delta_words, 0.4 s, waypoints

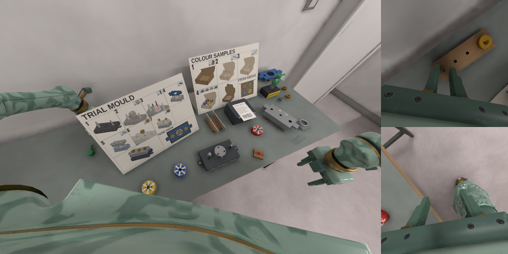R 443 519 137, 0 100 -1, 9 -1 -100, 63. L -481 570 447, 11 96 27, 91 1 -42, 21. Base. Camera 612, 0 83 56, 100 0 0

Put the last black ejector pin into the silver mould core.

R right 0 L down 4 tipaway 0 B500500500
